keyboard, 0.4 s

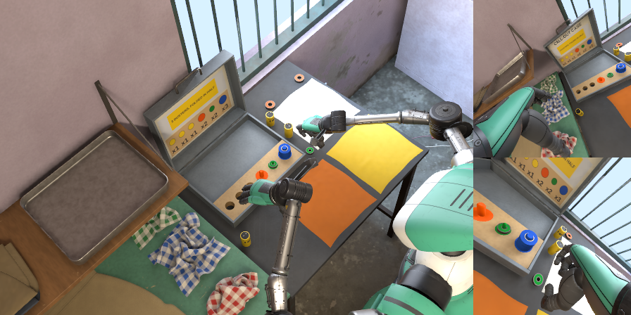R 107 1682 1165, 0 100 0, -71 0 70, 26, tips 16 19 107, 16 76 108, 6 43 74, -10 40 66, -21 39 59. L -46 1356 737, 0 100 0, 80 0 -59, 96, tips 15 12 123, 21 -106 124, 4 -106 125, -13 -107 122, -28 -104 102. Base. Camera 1751, -8 83 55, 100 10 0

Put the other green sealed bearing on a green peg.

R> f14 x1 thumb 0 -3 1 index 0 2 1 middle 0 0 1 ring 0 0 2
